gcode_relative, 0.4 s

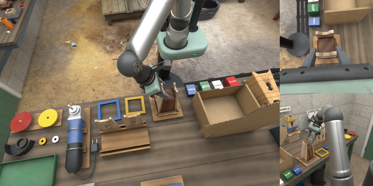R 505 -208 184, 1 54 -84, 100 1 1, 51. Base. Camera 796 -323 712, -48 3 -87, 15 99 -5

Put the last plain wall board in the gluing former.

G91 G1 X0.3 Y0.3 Z-12.0 A-0.1 B0.7 C0.0 S37.7
